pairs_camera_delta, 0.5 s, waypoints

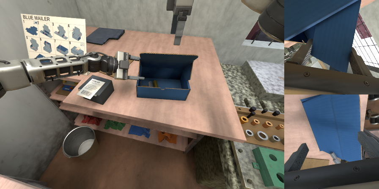R 123 -220 437, 0 71 70, -8 70 -71, 107. L -2 -117 545, 90 3 43, 5 -100 -3, 72. Base. Head 0 49. Camera 470, 0 -66 -75

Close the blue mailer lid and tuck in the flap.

R: position x=-20 y=+0 z=+4 rotation rx=+0.2 ry=+0.1 rz=+0.1 | L: position x=+0 y=+1 z=+2 rotation rx=-0.2 ry=-0.1 rz=+0.1 grip=-10 | base forward=+0 left=+0 turn_left=+0.0 | head pan=+0.6 tilt=-0.3
